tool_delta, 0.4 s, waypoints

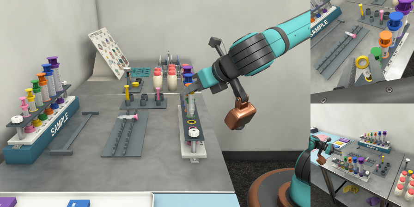R 100 256 772, -54 56 63, 76 0 65, 26. Camera 430, -1 36 93, 100 4 0

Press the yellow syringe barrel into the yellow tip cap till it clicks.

R487502506511508493474
